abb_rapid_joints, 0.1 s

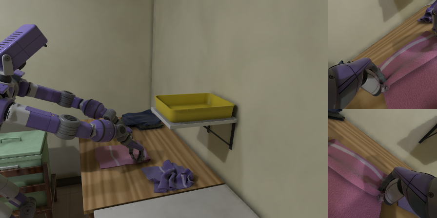R joints 94 9 -89 39 50 -42 48, 706 -77 22, 0 0 -100, 100 1 0, 4, tips 15 39 124, 22 59 126, 4 56 125, -13 57 121. L joints 92 21 -85 50 49 -42 45, 698 155 22, 0 0 -100, -100 -1 0, 5, tips 16 -38 124, 22 -59 126, 4 -57 125, -13 -57 122. Torso joints 426. Base. Camera 403 -1296 731, 34 89 -30, 94 -34 4
T_ROB_R: MoveAbsJ [94.3,9.1,-89.0,39.3,49.6,-42.4,47.6], vmax, fine, tool0;
T_ROB_R: g_MoveTo 3.7;
T_ROB_R: Set_thumb [15.3,38.9,123.6];
T_ROB_R: Set_index [21.6,59.0,126.0];
T_ROB_R: Set_middle [3.9,56.2,125.1];
T_ROB_R: Set_ring [-12.7,57.2,121.3];
T_ROB_L: MoveAbsJ [92.4,21.4,-85.1,49.8,48.8,-42.5,44.9], vmax, fine, tool0;
T_ROB_L: g_MoveTo 4.9;
T_ROB_L: Set_thumb [16.2,-37.8,124.1];
T_ROB_L: Set_index [21.5,-58.8,126.3];
T_ROB_L: Set_middle [3.9,-56.7,125.2];
T_ROB_L: Set_ring [-12.8,-56.6,121.6];
Set_torso [426.2];
Set_base [0.0,0.0,0.0];

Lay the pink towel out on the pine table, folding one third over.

T_ROB_R: MoveAbsJ [94.3,9.2,-89.1,39.7,49.4,-42.5,47.9], vmax, fine, tool0;
T_ROB_R: g_MoveTo 12.4;
T_ROB_R: Set_thumb [14.3,30.5,125.1];
T_ROB_R: Set_index [20.6,57.9,125.0];
T_ROB_R: Set_middle [3.9,60.8,125.2];
T_ROB_R: Set_ring [-12.7,60.0,121.3];
T_ROB_L: MoveAbsJ [92.3,21.5,-85.1,49.9,48.6,-42.4,45.2], vmax, fine, tool0;
T_ROB_L: g_MoveTo 11.2;
T_ROB_L: Set_thumb [13.9,-30.7,124.5];
T_ROB_L: Set_index [21.0,-57.1,124.4];
T_ROB_L: Set_middle [3.9,-59.6,125.2];
T_ROB_L: Set_ring [-12.8,-59.5,121.6];
Set_base [0.0,-0.1,0.0];
